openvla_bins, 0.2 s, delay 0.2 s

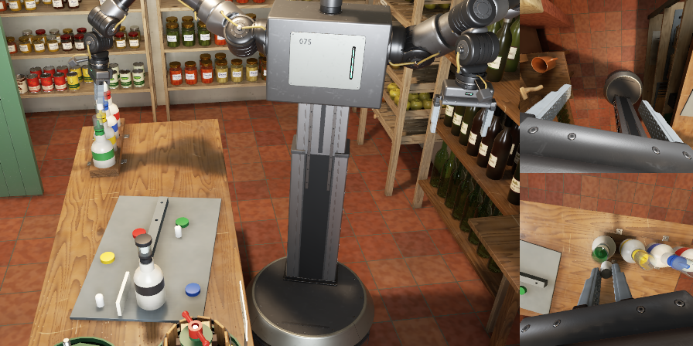R -568 -263 2009, -13 86 49, -48 -48 73, 19. L 490 -109 1404, -1 83 55, -99 -9 12, 110. Base. Camera 1187, 1 -83 -55

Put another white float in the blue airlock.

121 103 154 128 129 130 32 128 128 128 128 128 128 255 128 128 128
